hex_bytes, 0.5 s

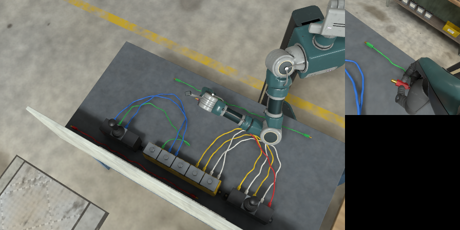R 5 1674 766, -28 96 -2, 31 10 95, 1, tips 18 34 106, 18 56 109, 7 45 63, -10 43 56, -22 42 51. Base. Camera 1760, -8 92 38, 100 9 0

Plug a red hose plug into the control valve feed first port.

70B4147FE9927613D3FFA800800800800800800800800800800800800800800800800800800
